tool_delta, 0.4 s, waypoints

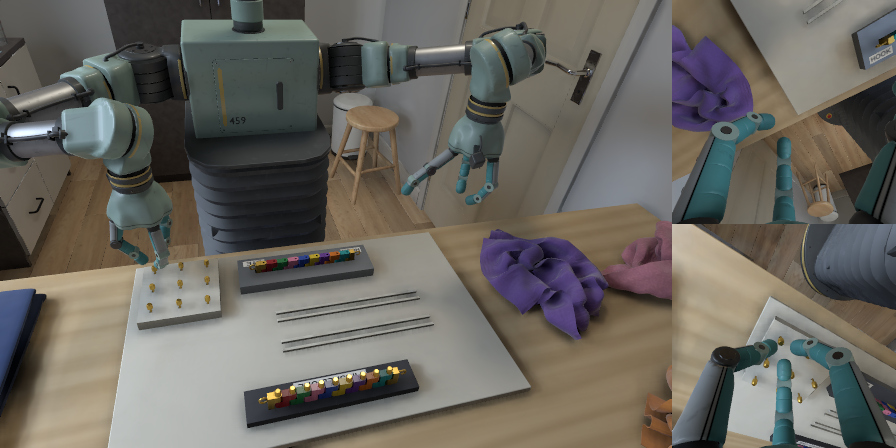R -288 513 541, 0 100 0, 97 0 25, 18, tips 0 -17 146, 14 9 146, -14 9 146. L 257 422 651, 0 100 0, -97 0 -25, 86, tips 0 111 126, 18 -10 146, -18 -10 147. Base. Camera 584, 4 62 79, 100 -6 0

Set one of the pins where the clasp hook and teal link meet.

R501493522500500500501t500500500i500500500m500500500 L500501500500500500501t500501499i501500500m499500501 B500500500
